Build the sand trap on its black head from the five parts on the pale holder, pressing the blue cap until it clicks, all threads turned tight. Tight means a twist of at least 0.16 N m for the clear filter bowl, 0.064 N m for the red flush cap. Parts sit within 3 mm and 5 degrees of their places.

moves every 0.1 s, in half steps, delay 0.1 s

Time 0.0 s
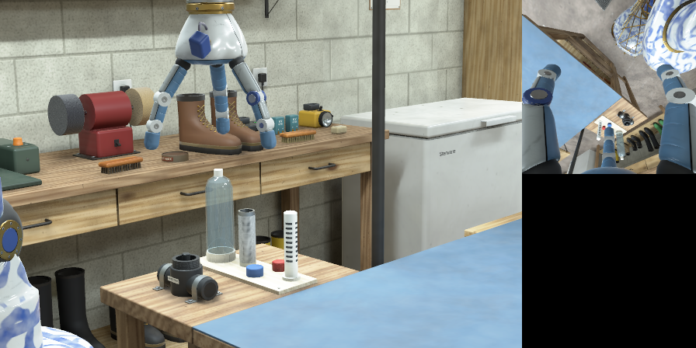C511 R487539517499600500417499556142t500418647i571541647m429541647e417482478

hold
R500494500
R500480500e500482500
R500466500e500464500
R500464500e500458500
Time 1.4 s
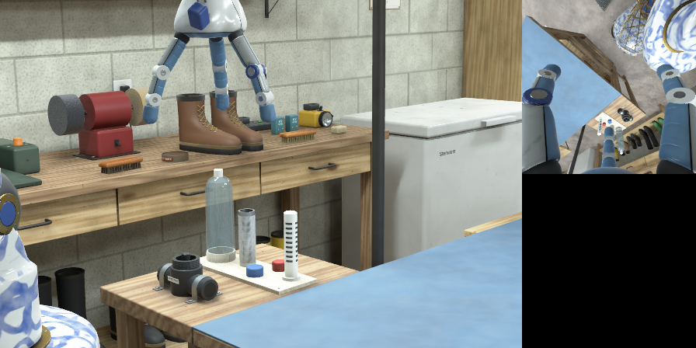C511 R487531518499600500418499557142t500418647i571541647m429541647e416474480

B522533472
B529540464
B533545459
B534548457
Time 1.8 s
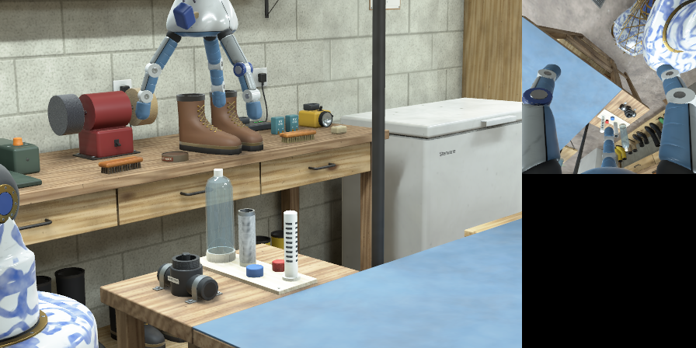C511 R484531529499600500424499565142t500418647i571541647m429541647e409474498

B533547459
B530543463
B525535469
B517524478
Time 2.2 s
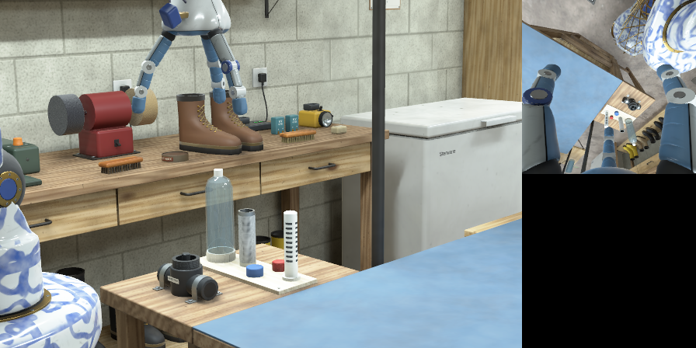C511 R481531541499600500431500573142t500418647i571541647m429541647e404474515

B509513488
hold
hold
hold
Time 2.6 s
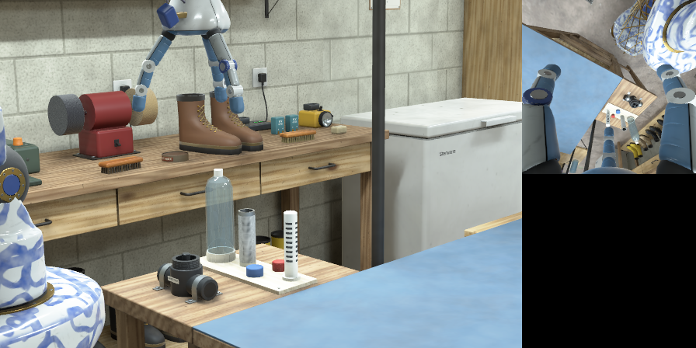C511 R481531543499600500434499575142t500418647i571541647m429541647e403474523

hold
hold
hold
R503504509t500504500i497498500m503498500
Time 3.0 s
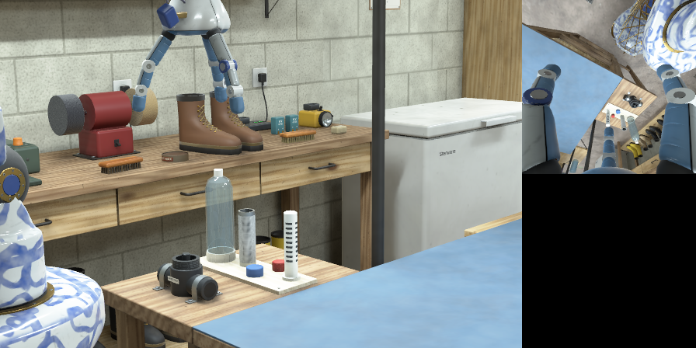C511 R481531544499600500434499575142t500418647i571541647m429541647e403474523

R507512522t500509500i492495500m508495500
R516522542t500512500i490494500m510494500
R522532560t500510500i491495500m509495500
R527542578t500507500i491495500m509495500
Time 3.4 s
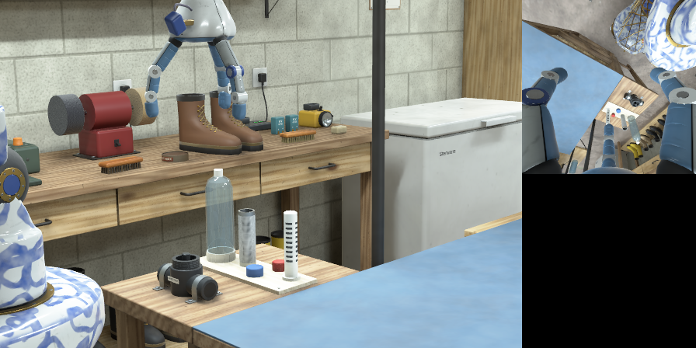C511 R483535550499600500434499575126t500429647i562535647m438535647e405474525

R530546585t500505500i491495500m509495500
R532548589501498498500t500505500i491495500m509495500
R531548590t500506500i491495500m509495500
R531548590t500507500i491495500m509495500
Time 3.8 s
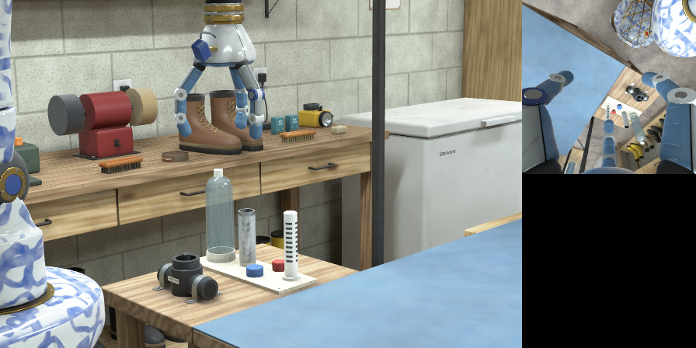C511 R490546571499600499433500574103t500437647i550529647m450529647e415473542

R533548591t500508500i491495500m509495500
R533548591t500508500i490494500m510494500
R533548591t500508500i490494500m510494500
R531548590t500508500i490494500m510494500
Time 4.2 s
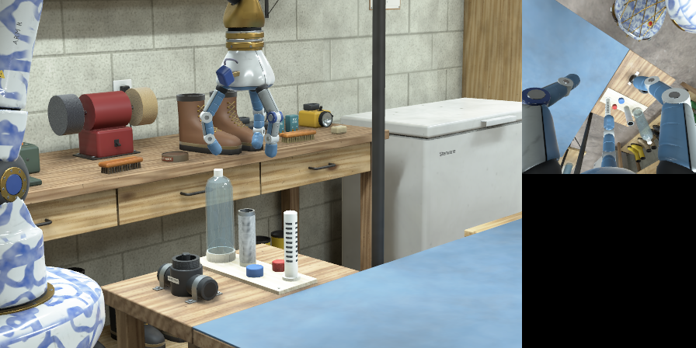C511 R497557590499600499433500574079t500447647i539522647m461522647e425477558

R531548590t500508500i489494500m511494500
R532548589t500510500i489494500m511494500
R533548591502498497500t500512499i495497499m505497499
R532548589t500512499i495497499m505497499
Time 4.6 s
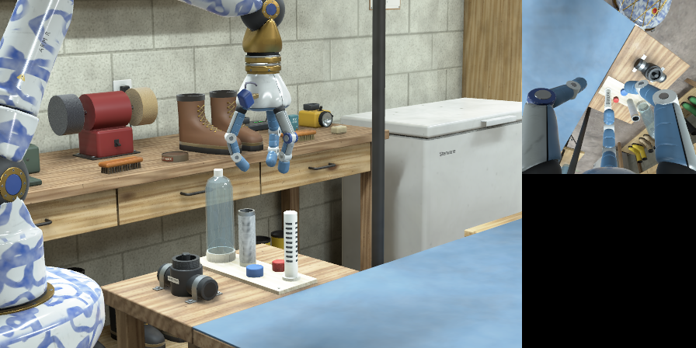C511 R503566607499600499433500574056t500457647i528516647m472516647e432482570

R532548589t500512500e537552568
R531550590t500502500i494497499m506497499
R531554588t500512496i481489492m519489492
R526556570t500504500i499500500m501500500
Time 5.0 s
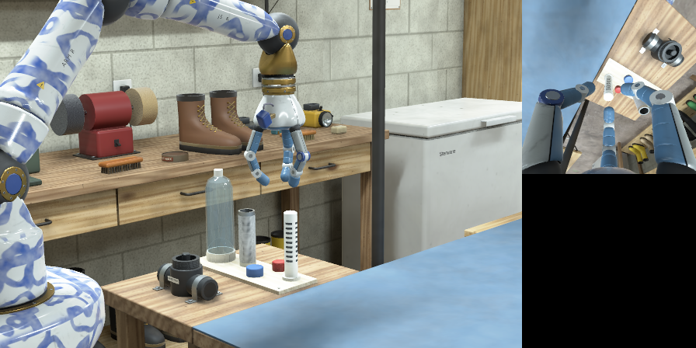C511 R510578628499600499433500574035t500469646i520512645m480511645e443497587

R520554554t500509498i493496497m507496497
R512544532t500498502i509505504m491505504
R506530513
R501514503
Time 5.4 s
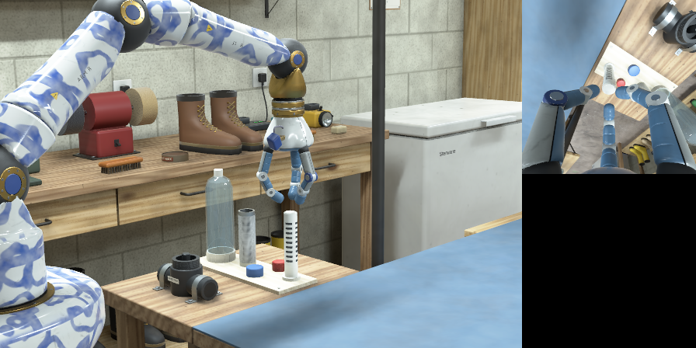C511 R513588636500600499433500574033t500474646i520512646m479512646e447505593

hold
hold
hold
hold
R500506500
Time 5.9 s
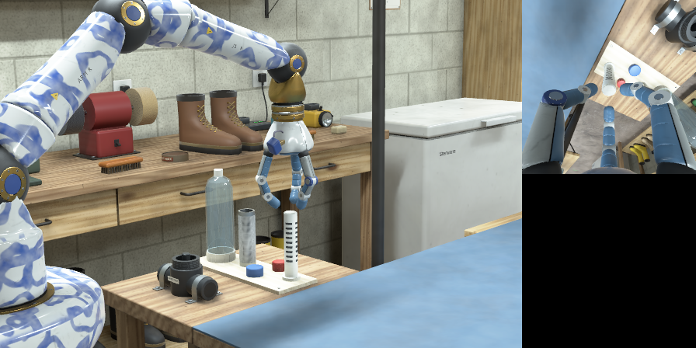C511 R513589636500600500433500574038t500472646i523514647m477514647e447505593

R501514498t500503500i498499500m502499500
R501524498t500506498i493496497m507496497
R498530499t500502500i499499500m501499500
R498528499t500506498i492495497m508495497
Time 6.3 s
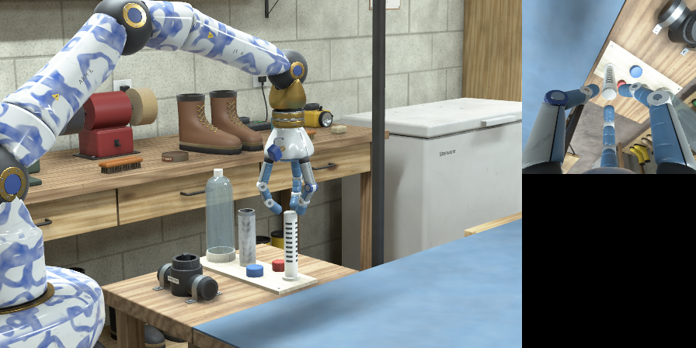C511 R513593636500600500433500574029t500477645i519511645m481511645e448506593

R500518500t500500501i501500501m499500501
R500510500t500506501i498499501m502499501
R500504500t500502501i499500502m501500502
Rt500504500i498499501
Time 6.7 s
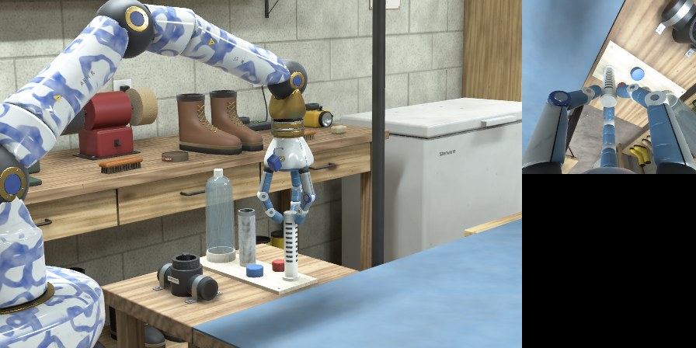C511 R513596636500600500433500574025t500481646i518510646m482510646e448507594

R501500498t500504500i496498500m504498500
Rt500501500i499499500m501499500
Rt500511494i485491491m515491491
Rt500522486i471483479m529483479
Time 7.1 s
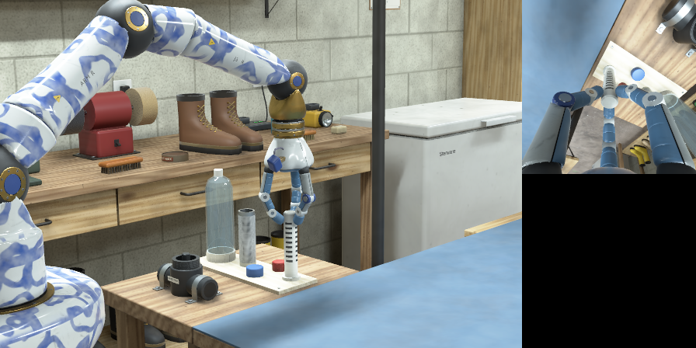C511 R513596636500600500433500574021t500482646i516509647m484509646e448507594

Rt500530480i464479469m536479469
R500498500
R500488500t500528482
R498476499
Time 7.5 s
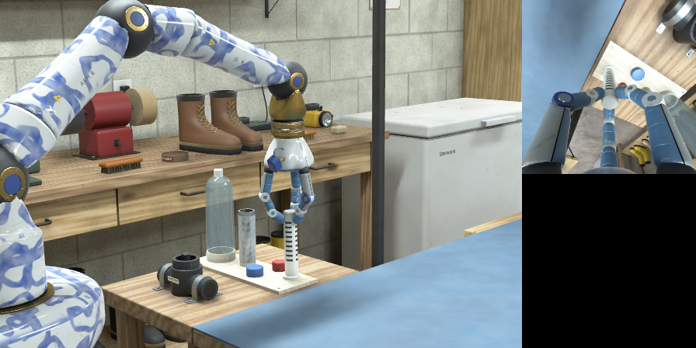C511 R513595636500600500433500574018t500484645i515509645m485508645e448507594

R496458499500498500500
R487446498500496500500e481478492
R462442492500494500500
R434450487500494500500
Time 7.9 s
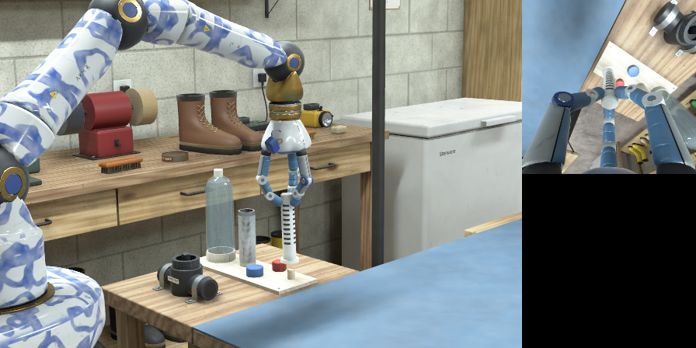C511 R509585635500600500431500572018t500484645i515509645m485508645e443501591

R416456482500494500500
R405464480500494500500
R401468480500494500500
R401470480499494502500
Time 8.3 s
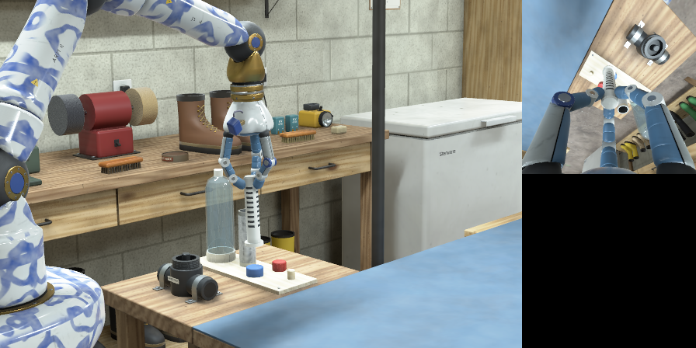C511 R490577631501600501428500569018t500484645i515509645m485508645e429487582

R399472479499494502500m535481471
R402478481499494502500
R417492484499494502500
R436508488499494502500
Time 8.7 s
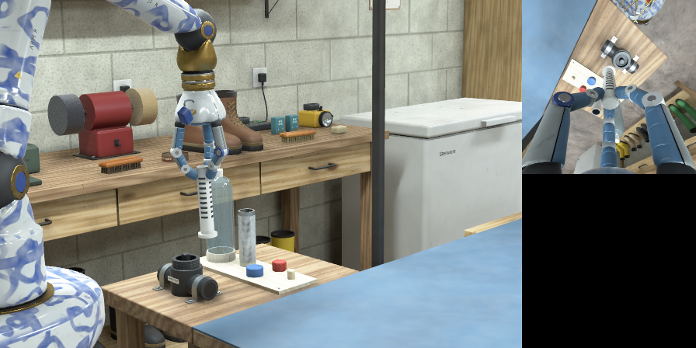C511 R470573626501600502425500566018t500484645i515509645m485509645e418479570

R461518493499494502500
R483520496
R496514499
hold
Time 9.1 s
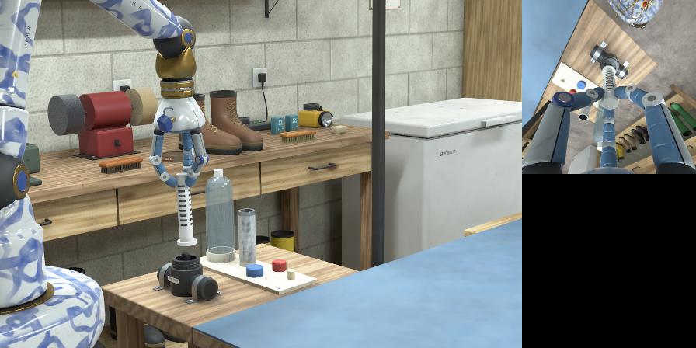C511 R465576625501600501423500564018t500484645i515509645m485509645e417478568

hold
hold
hold
R501508496501500503500
R500518493501504503500
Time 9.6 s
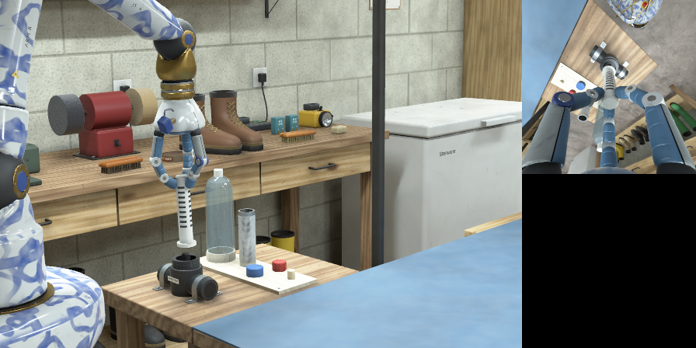C511 R464577625500600501423499564018t500484645i515509645m485509645e417478569

R501522496501526503500e495506511
R499520497502546501500e492506516
R498524499500540500500e496504514
R500528500500522500500e502506516
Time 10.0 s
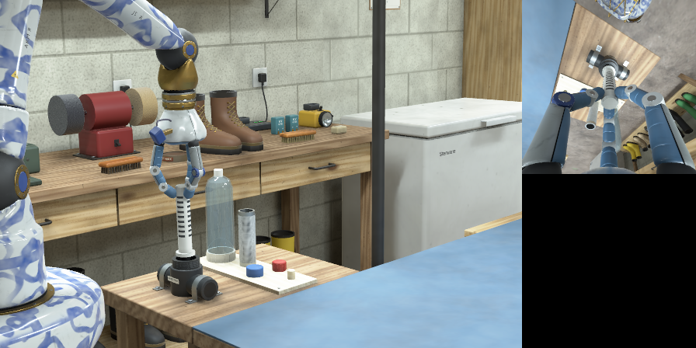C511 R464582625499600501440498580018t500484645i515509645m485509645e417479571

R500526500
R500518500
R501510498
hold
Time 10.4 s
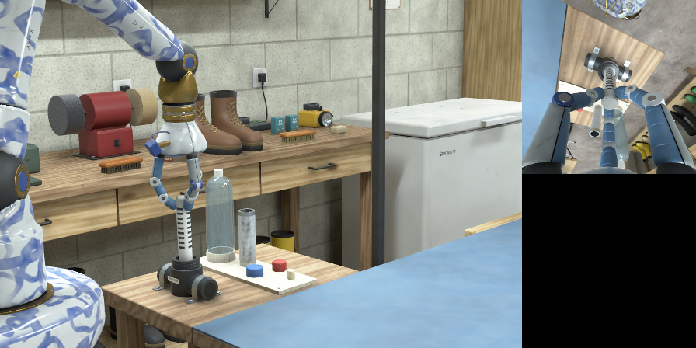C511 R464586625499600502443498582018t500484645i515509645m485509645e417480573

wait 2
R500502500t500514493i480488488m520490488
R500500500t500500501i499500500m501500500
Rt500499500i501500500m499500500
R498500499t500499500i501501500m499500500
Rt500498499i501500499m499500499
R500498500t500501499i499499499m502499499
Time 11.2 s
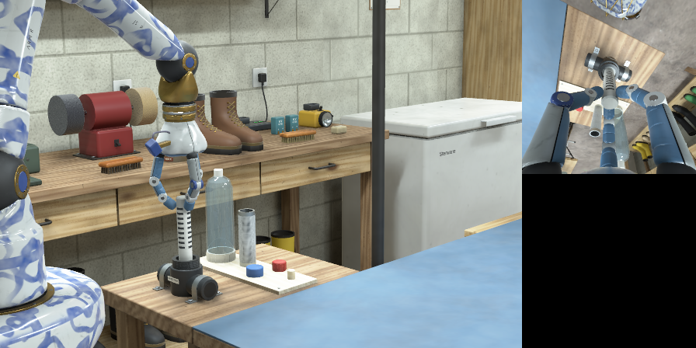C511 R464586624499600502443498582023t500481645i517511646m483510646e417480573

R500488500t500495500i504502500m496503500
R502476501t500487501i510506501m490507501
R509460511500498500500t500486501i511506501m489507501
R521454526500494500500t500492501i507504501m493504501
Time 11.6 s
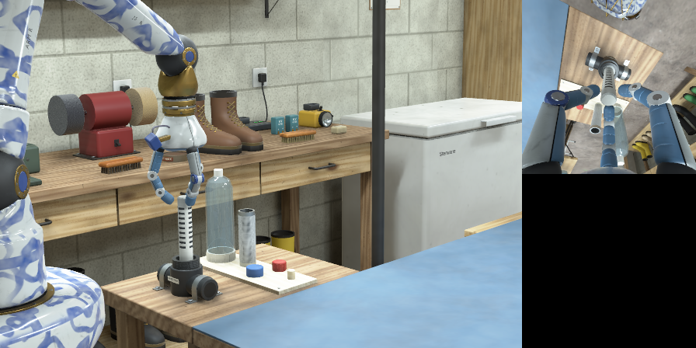C511 R465581625499600502442498582042t500470646i525515646m475515646e417480572

R537470546498492499500
R552494563498492499500
R560512576500492500500
R565524579500492500500
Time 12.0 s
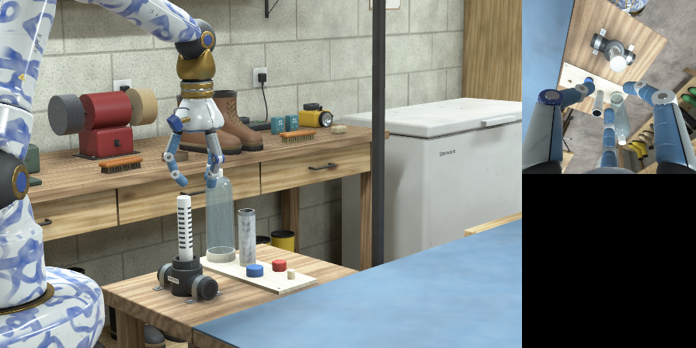C511 R475578638499600500438499578048t500468647i528516647m473516647e423487583

R565532579500494500500
R563536578501494498500e547576570
R553542569501494498500
R541546554501494498500
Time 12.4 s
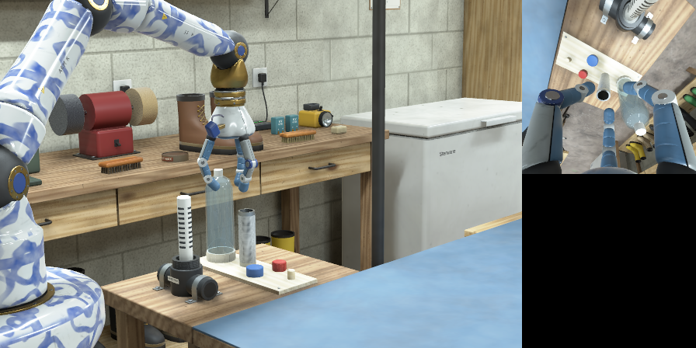C511 R487584653499600499434500575048t500468647i528516647m473516647e431499595

R525542531502494497500
R511530512
R502514504503498499500
hold
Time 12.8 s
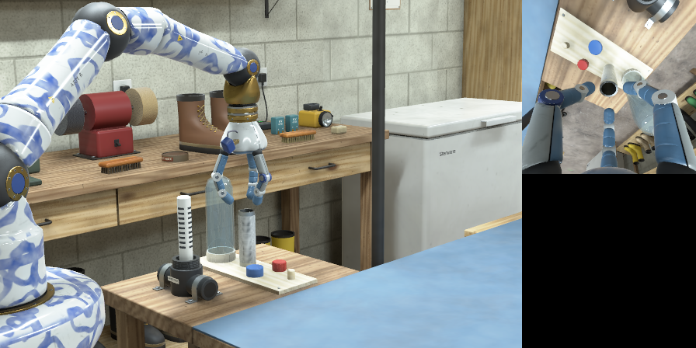C511 R491592659500600500432500573048t500468647i528516647m473516647e437509602

hold
R500500500
hold
hold
R500506500
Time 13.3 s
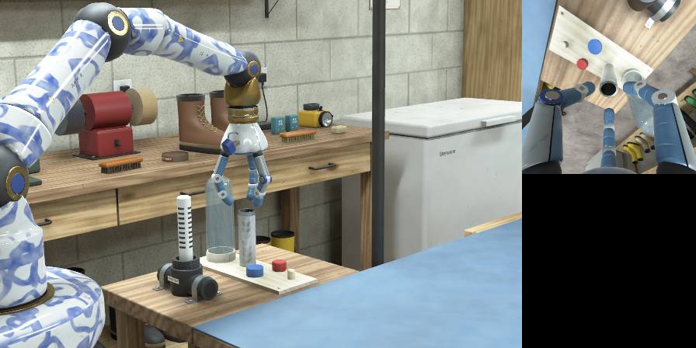C511 R491592659500600500432500573048t500468647i528516647m473516647e437509602

R501516498t500503500i498498500m502498500
R501528498t500506498i492495497m509495497
R500534500t500502500i498499500m502499500
R500530500t500507498i491495497m509495497
